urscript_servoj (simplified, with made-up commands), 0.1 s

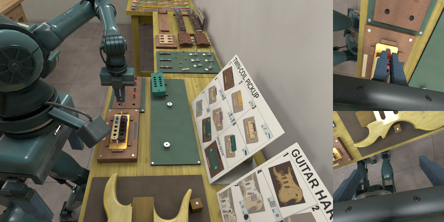R joints 146 48 -112 105 -50 102 -126, 364 -220 1163, 0 0 -100, 0 -100 0, 110. L joints 121 58 -114 131 -76 82 -14, 336 214 958, 0 1 -100, 99 13 0, 7. Torso joints 343. Base. Camera 525 -386 1471, -2 73 -68, 100 7 5
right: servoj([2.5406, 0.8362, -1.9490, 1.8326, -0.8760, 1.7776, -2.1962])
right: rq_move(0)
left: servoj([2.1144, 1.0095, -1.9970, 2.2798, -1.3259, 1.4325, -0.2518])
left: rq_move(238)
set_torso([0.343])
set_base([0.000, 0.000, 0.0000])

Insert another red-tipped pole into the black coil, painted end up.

right: servoj([2.5400, 0.8371, -1.9491, 1.8342, -0.8760, 1.7761, -2.1957])
left: servoj([2.0792, 0.8014, -1.9762, 2.2052, -1.3082, 1.3513, -0.1308])
left: rq_move(254)
